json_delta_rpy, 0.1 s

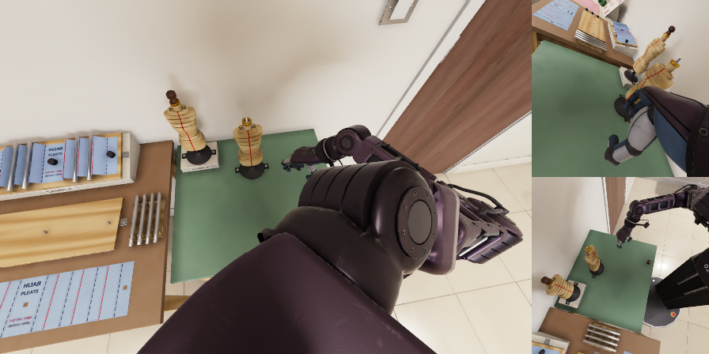R 229 -357 172, -3 13 -99, 96 29 0, 31, tips 13 9 91, 13 69 92, 5 36 62, -8 34 55, -18 32 50. Base. Head -49 61. Camera 92 -53 731, 32 -37 -87, -76 -65 0

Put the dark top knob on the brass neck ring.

{"arm": {"position": {"x": -18.7, "y": 12.9, "z": -15.7}, "rotation": {"roll": -0.7, "pitch": -0.6, "yaw": 4.8}}}
